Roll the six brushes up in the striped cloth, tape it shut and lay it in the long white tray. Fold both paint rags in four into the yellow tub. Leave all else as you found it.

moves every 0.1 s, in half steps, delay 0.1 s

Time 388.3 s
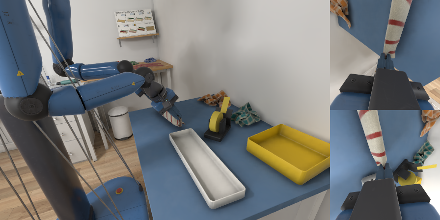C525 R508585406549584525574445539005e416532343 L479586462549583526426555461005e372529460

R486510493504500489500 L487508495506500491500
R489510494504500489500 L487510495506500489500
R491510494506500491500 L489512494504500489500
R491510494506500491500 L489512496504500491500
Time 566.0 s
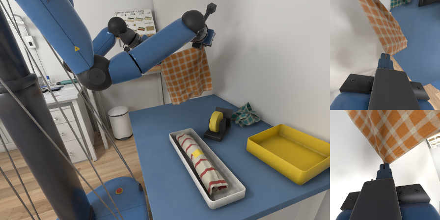C525 R544517444535531589415470543002e453523362 L492533453564570531452568444002e387526460

R504524499513514524500 L492480502519504514500
R506520499513512522500 L492480502517504515500
R504512499509508513500 L494486501512502510500
R504504497 L496496501505500503500
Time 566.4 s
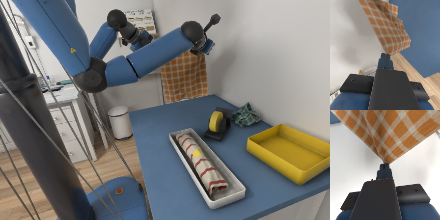C525 R544523444538528588427450547002e450523361 L491529453557572540443570456002e394527457

hold
hold
hold
hold
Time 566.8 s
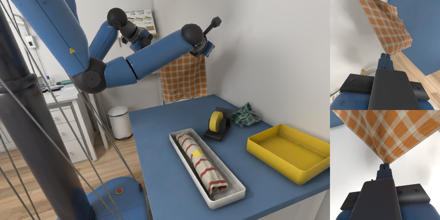C525 R544523444538527588428448547002e450524361 L490528453556572542442570457002e395527457

hold
hold
hold
hold
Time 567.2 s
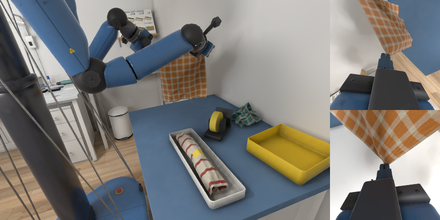C525 R544523444538527588428448547002e450524361 L491528453556572542442570457002e395527457

hold
hold
R497502486499496494500 L501500514500504500500
R492504473498490488500 L502502528498508502500
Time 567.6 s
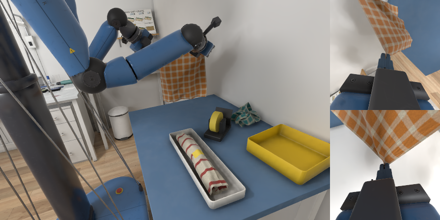C525 R544523443538527589428449547002e450524361 L491528454556572542442570458002e395527457

R490506469495486487500 L502504532498508502500
R488506470495486487500 L504502532498508500500
R488508472497486486500 L508502531498508500500
R487508474498486488500 L508504531500508502500
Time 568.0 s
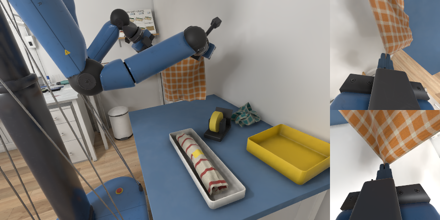C525 R542525437532526591419457540002e449524359 L492529461557573537439568460002e392527457

R485506475496486489500 L508504531500508502500
R483506475495486487500 L510504531498508500500
R480506480497486484500 L510504531498510502500
R480506482496484482500 L510506529499510504500
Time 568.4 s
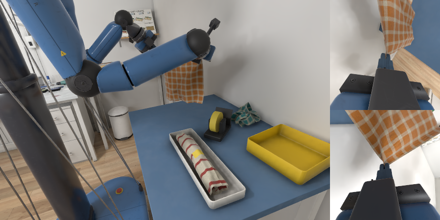C525 R538527432524526594412465532002e448524357 L494530467559574533435567464002e391527456

R480506482496482478500 L512506530497510505500
R478508480495482476500 L515506532497512507500
R478506480495482476500 L517506531497512507500
R478506480495482476500 L516506529497512507500
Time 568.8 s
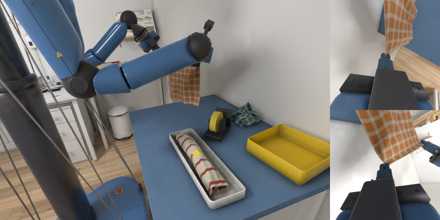C525 R533529428515525596404479521002e447525355 L498531473558577526429563469002e394527455

R478508480495482476500 L516506527497510507500
R476508482495484476500 L516508527500510508500
R476506484497484476500 L515506525500510508500
R477506486498486478500 L515506523499508506500
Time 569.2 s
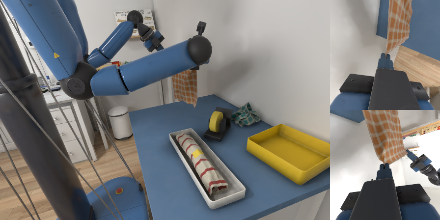C525 R527530426506524597400495508002e445525355 L502533478556581518423559475002e401527456

R477506486496486478500 L517506523501508506500
R477506486498486478500 L519508523502510508500
R477506486498486478500 L519508521500510508500
R477506486498486478500 L518506519499508506500
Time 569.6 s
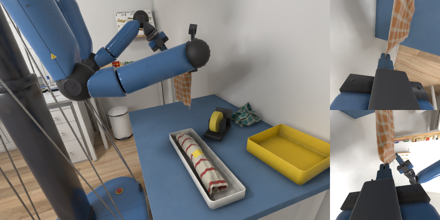C525 R521532425499524597401510497002e444526354 L506535481553584512418554481002e408527457

R475506487498486478500 L520506518501508506500
R477506486498488480500 L520506516501508506500
R485504489498492488500 L511502514501504504500
hold
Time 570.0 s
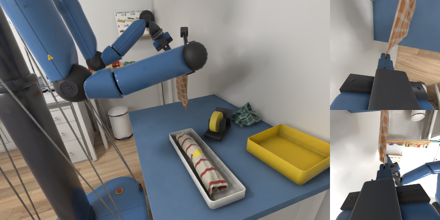C525 R516533424493524597404524487002e442526354 L511536482550587506414550487002e414526460

hold
hold
hold
hold
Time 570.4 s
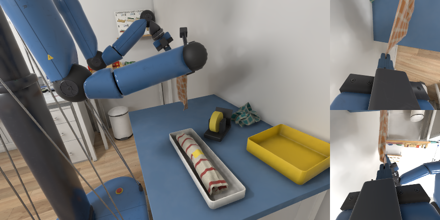C525 R516533424493524597404524487002e442526354 L511536482549587506414550488002e415526460

hold
hold
hold
hold
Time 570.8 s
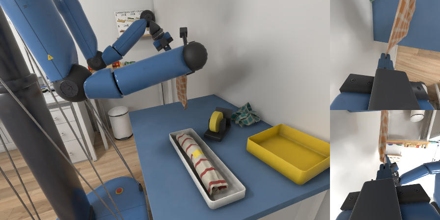C525 R516533424493524597404524487002e442526354 L511536482549587506414550488002e415526460

hold
hold
hold
hold
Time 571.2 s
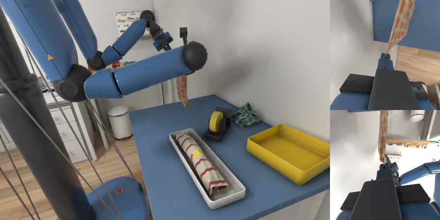C525 R516533424493524597404524487002e442526354 L511536482549587506414550488002e415526460

hold
hold
hold
hold
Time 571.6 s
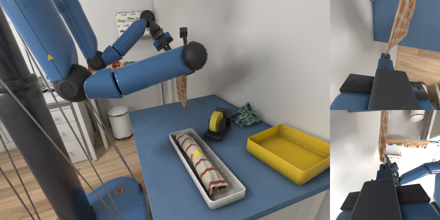C525 R516533424493524597404524487002e442526354 L511536482549587506414550488002e415526460

hold
R500504492496498493500 L500500508
R500508492497494486500 L499502506
R498510492497494484500 L497502507
R499508494496496482500 L497502507502498502500
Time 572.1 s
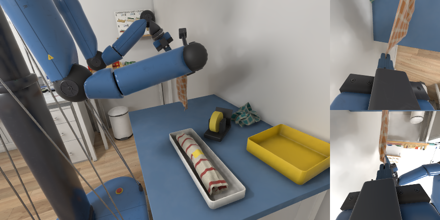C525 R516534424492525597405529485002e442526354 L510537482549587506414550488002e415526460

R499508496496494482500 L497502505
R499510494497494484500 L498502502
R499510496497494484500 L498504502
R499510496497494484500 L498504502500498502500
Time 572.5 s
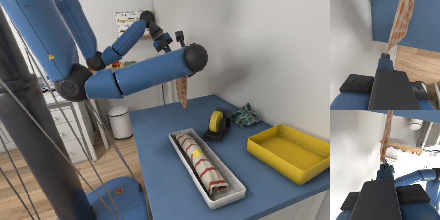C525 R515536424491527596410539481002e442526354 L510537482548587507414549488002e415526460

R499508496499494484500 L498502502
R500508498499494484500 L498502500
R500510498497494484500 L498502500
R498510498497494484500 L498502500500498502500
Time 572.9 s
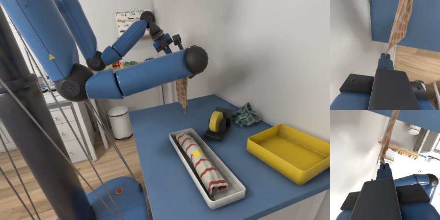C525 R515538425490528595416549477002e442526354 L510538481547588507413548488002e414526459

R498510500499494484500 L498502500
R500508500499494484500 L498502500
R500504500 L498502500
hold
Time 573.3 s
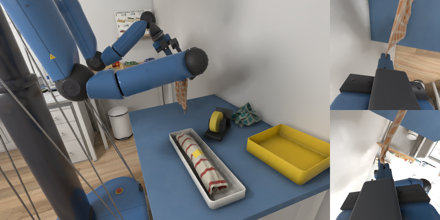C525 R515540425489530595423557473002e443526354 L509539481546588507413547487002e414526459

hold
hold
hold
hold
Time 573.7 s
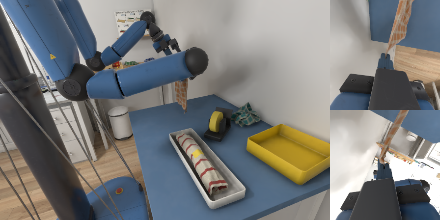C525 R515541425489531595423558473002e443526354 L509539481547588507413547487002e414526459

hold
hold
R493510497498500498500 L494510499500500502500
R487522497496500499500 L487522498
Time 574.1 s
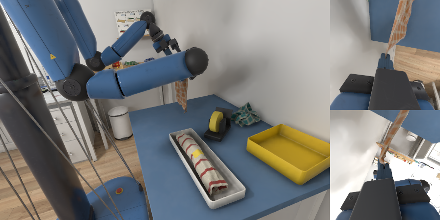C525 R515541425489531595424558472002e443526354 L509539481547588507413547487002e414526459

R485526499494500499500 L485526499500500502500
R489524498494500499500 L487524498500500502500
R493522497494500499500 L492524500501500504500
R498524498494500499500 L498522500
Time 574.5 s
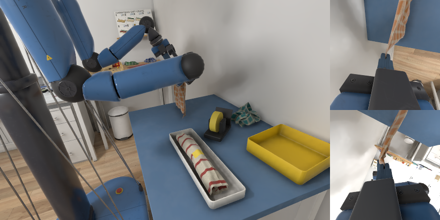C525 R512546425490535593424558470002e440526354 L506545480545589507412545487002e410526458

R500522500494500499500 L500520500498500502500
R504520499493500497500 L502520500498500502500
R510518498493500495500 L509518502501500504500
R516516499495500497500 L515518503501500504500
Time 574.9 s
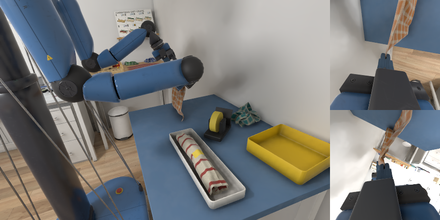C525 R513551425490539592425557467002e440526354 L507550480543590506411543487002e409527458

R521516502495500497500 L521516502
R527516501493502495500 L525516503498498502500
R529516500493502495500 L527516505499498504500
R529516502493500497500 L529516504501500504500
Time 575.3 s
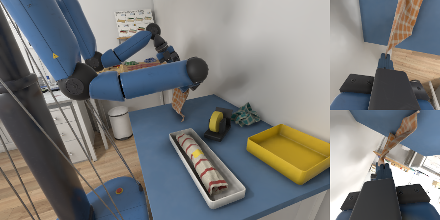C525 R518555425492543590426558466002e444525355 L512554481541591506410541486002e414526459

R531516502493500497500 L529514504
R533514501493500497500 L529514504500500502500
R531514500493500495500 L529514504501500504500
R529516500493500495500 L527516505
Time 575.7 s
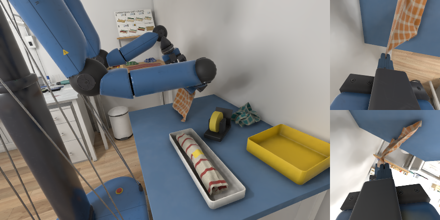C525 R524558426492547588428558463002e451524356 L518557482539592506409539486002e420525460

R525516501493500497500 L523514503500500502500
R522514500493500495500 L521514504
R520514500493500495500 L521516504
R520514500493500495500 L519516502500500500500
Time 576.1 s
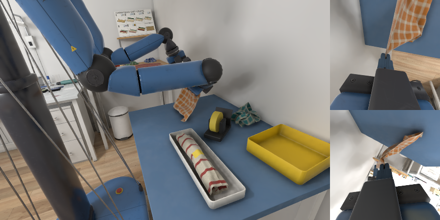C525 R530562427493551586430559460002e456522358 L524561482537593506408538486002e425523461

R520516498493500495500 L519514504
R522516500493498495500 L519516504
R522514500493498495500 L519516504
R520514498493500495500 L519516504
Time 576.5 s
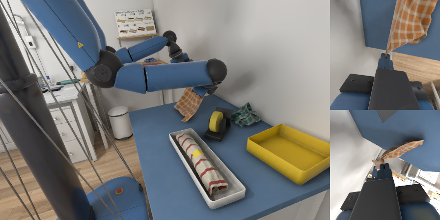C525 R534566427494555583432559456002e461520359 L528565483537593506408538486002e429522462

R518514498493500495500 L517516505
R518514500493498495500 L517514505
R520514500493498495500 L517514505
R520516498493500497500 L517516503
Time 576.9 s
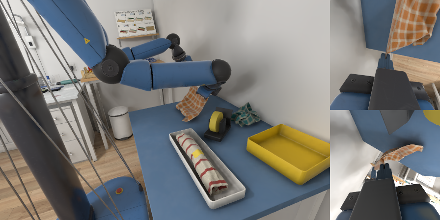C525 R538569428495559581434559453002e465518361 L533568483537593506408538486002e432521463

R520514498493500495500 L517516503
R518514498493498495500 L517516505
R516514499493498495500 L515516505
R516514499493500495500 L513514505
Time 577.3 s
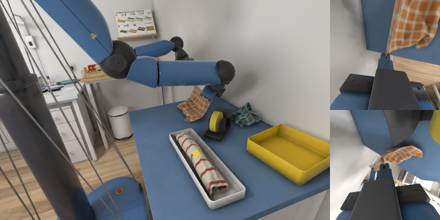C525 R543572428496562578437559450002e470515362 L536573484537593506408538486002e436519463

L509506504
R504502497
L498500502
hold
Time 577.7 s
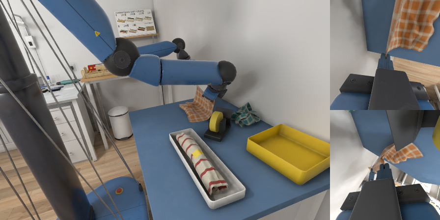C525 R544574428497564577438559448002e472514363 L538574484537593506408538487002e438518464

hold
hold
hold
hold
R493502497493496495500 L490504500501500496500
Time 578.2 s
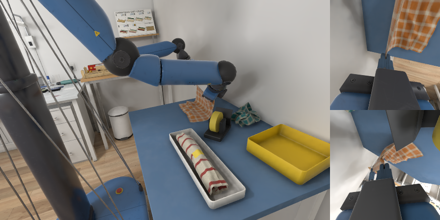C525 R544574428497564577438559448002e472514363 L538574484537593506408538487002e438518464

R487504497486492491500 L482510500502500489500
R483504497482492489500 L477512499502498487500
R481504498482492489500 L477510499502498489500
R483504497483490487500 L479512498504500489500
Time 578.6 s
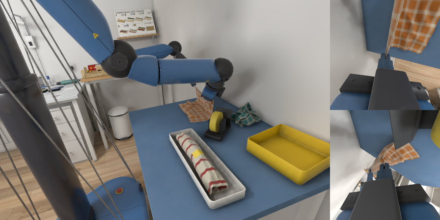C525 R542575428497570571443558441002e469515364 L535576483543590506411543486002e432521463

R483506497483490489500 L483514497503500487500
R485508497488492490500 L483514497502500487500
R483510495493492493500 L481514498502500489500
R481512496494492493500 L481516496502500491500
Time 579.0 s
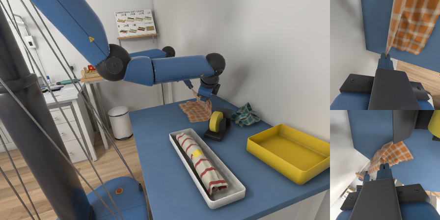C525 R539576428499578563453555431002e465517365 L532579483551586508415551487002e424524461

R483512495494492493500 L481516496502500489500
R481516496494492493500 L483516497502500489500
R483516497494490493500 L483516497502500491500
R485518497494492493500 L483516497502500491500
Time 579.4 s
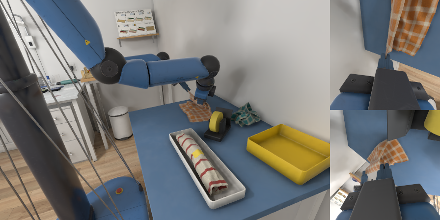C525 R534579427499580560460554426002e461519364 L528583482557582509419558488002e417525459

R485518495496492493500 L485516497502500489500
R485516497496492493500 L485516497500500490500
R487516497497492495500 L485514497500500492500
R487516497497494496500 L487514497503500493500
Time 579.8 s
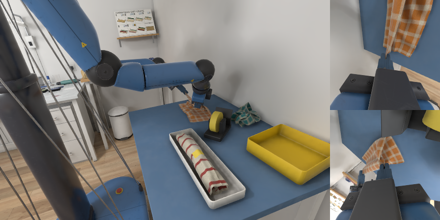C525 R531583426500582557468554422002e458520364 L524586481563577510424563489002e411526458

R489516496499496496500 L489514496501500494500
R489516498499496496500 L487514497501500494500
R489516498500496498500 L487514498501500494500
R489516498500494498500 L489512498500500492500
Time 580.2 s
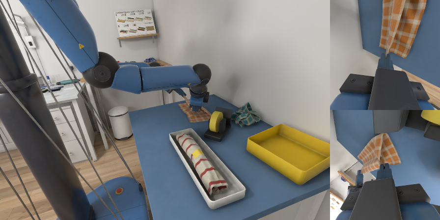C525 R529587426500583556473554420002e456521363 L521590480566574510427567489002e407527457

R491516498499494496500 L489512498500500492500
R491516498499496496500 L489514496503500493500
R491516498499496496500 L489512496503500493500
R491516498499494496500 L491512498501500494500
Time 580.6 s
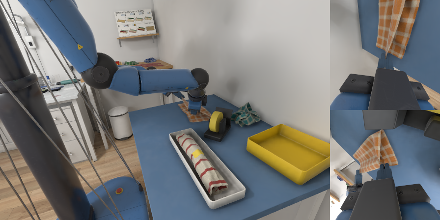C525 R527591426500583556477554419002e455522363 L519593480570570511430571490002e403527456

R493516497 L492512500501500494500
R493518497502496498500 L491512498501500494500
R494516499501496496500 L491510498501500494500
R498508498 L496504499
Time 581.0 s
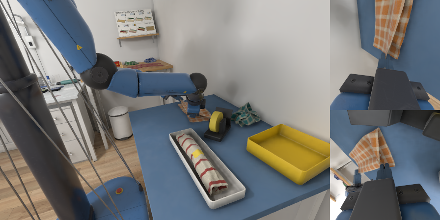C525 R525595425499583556481555419002e455522363 L517596479574567511434574490002e401527456

R498502498500498500500
R500500500 L500500500
hold
hold
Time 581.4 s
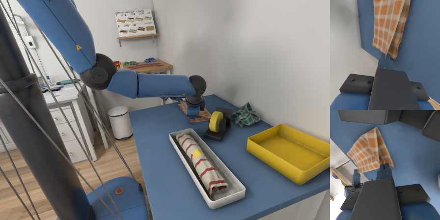C525 R524596425499583556483555419002e455522363 L516596479575566512435576491002e401527456

R500500500500500500520 L500500500500500500512
hold
hold
hold
hold
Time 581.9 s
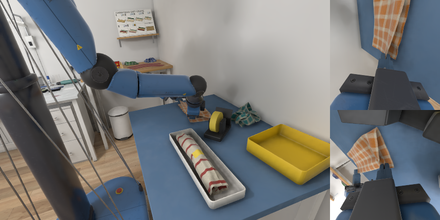C525 R525596425499583556483555419005e455522363 L516596479575566511435575491002e401527456

hold
hold
R498498500
hold
hold
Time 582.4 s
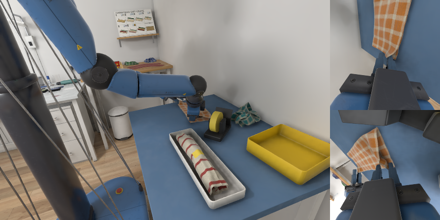C525 R525596425499583556483555419022e455522363 L517596479575566511435575491014e401527456

R500498498 L498498500
R500492490 L494496501
R500486480500500500503 L488494500
R500482480 L484492501
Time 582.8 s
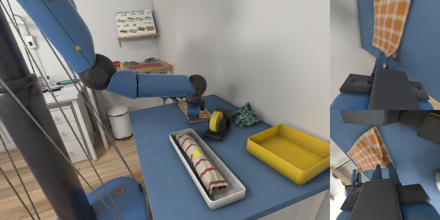C525 R524595423499583556483555418022e454522362 L516596479575566511435575491014e400527455

R499482486 L482490502
R500482490 L482488502
R501482494 L482488502
R499482496496498499500 L482486502
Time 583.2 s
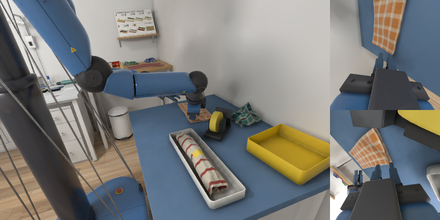C525 R525591420499583556483555419025e452523361 L512594479575566511435575491014e396527454

R500482500492496500506 L482486500498498500503
R499480506487490498500 L479484498496498501500
R500478510483486497504 L479480498496498501500
R500476518481484498500 L477480497496496503500
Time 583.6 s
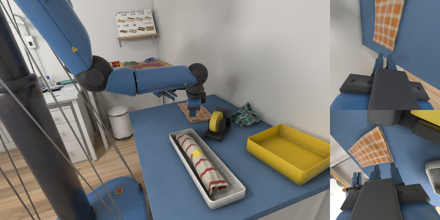C525 R524587421498587550488549414035e452523361 L507590479574566511435575489014e391527453

R499478525481484498504 L477478497496496503500
R500478529481486496500 L477476497496498503500
R500480531481486496504 L477476497496496503503
R500484533481484498500 L479478498496496501500
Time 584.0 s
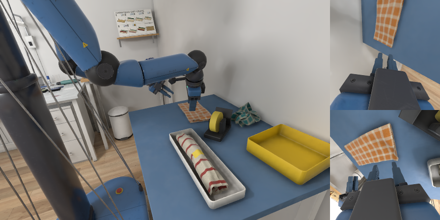C525 R524582426495593536500536407043e457521367 L502585479572568511434573485020e385526451

R502488530481484498500 L483478497496498501500
R504492530483488497500 L485480499496498503500
R504498528487494497500 L490480500496496503503
R504500528489496496500 L492482500496496501500
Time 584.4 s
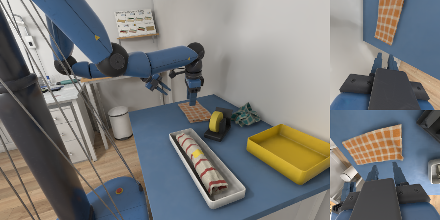C525 R525580433494597522510523403043e462517375 L498580478571569511433572481023e381525450

R506500527489498498504 L492484500496498501500
R506500527489500498500 L492484500498498500500
R506502529489498496500 L492482502498498500504
R508504531489498496500 L492484502496498501500
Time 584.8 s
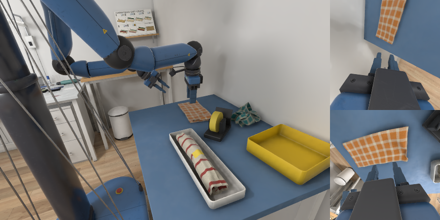C525 R526580439496599514512514402047e466512381 L496577478571570511433571478027e379525449

R508504531491498498500 L494484499496496501500
R510506531491498498500 L496486499
R510508531489500496503 L496486501498498502503
R511510533489500496500 L496486501496498503500
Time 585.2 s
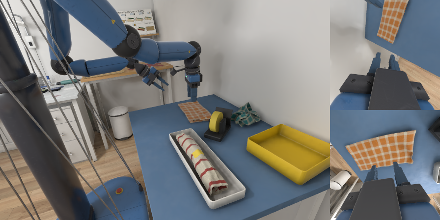C525 R528582446498600506514506401050e471506390 L495573478570571511433570475030e378525449

R510510531491498498500 L498486500496498501500
R506506519494498499500 L500492500498498500500
R501502506498500498500
hold
